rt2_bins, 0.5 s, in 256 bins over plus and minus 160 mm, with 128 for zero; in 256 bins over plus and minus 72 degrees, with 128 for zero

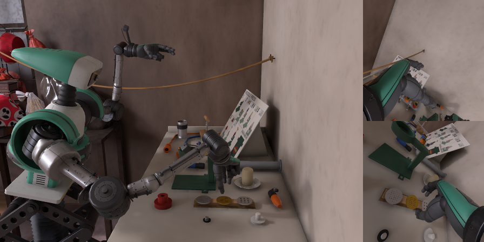R 645 -180 861, 10 1 -100, 37 93 4, 53, tips 16 18 124, 23 89 126, 6 83 125, -10 40 65, -21 39 58. L 442 331 1266, 58 -77 -28, -81 -56 -13, 96, tips 15 12 123, 23 -106 124, 6 -106 125, -10 -40 66, -21 -39 60. Base. Camera 485 -1179 1368, 2 96 -27, 100 -3 -3

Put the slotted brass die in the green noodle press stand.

0 129 136 115 128 134 125 89 128 128 128 128 125 128 128 128 128 128 127 128 129 128 128 128 128 128 128 128 128 0 128 128 128 128 128 128 128 128 128 128 128 128 128 128 128 128 128 128
